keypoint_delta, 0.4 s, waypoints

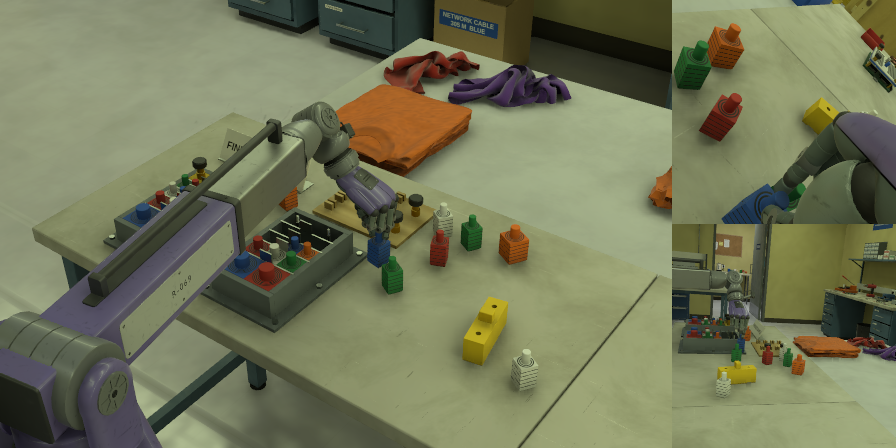R 45 1018 1413, 0 100 0, 88 0 -48, 0, tips 15 39 122, 16 63 122, 7 34 80, -9 29 71, -16 30 61. Base. Camera 1115, -2 58 82, 100 3 0

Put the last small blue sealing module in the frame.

R444440508495500501504500500t501509497i501491498m500498494r500499494l500501497 B500500500
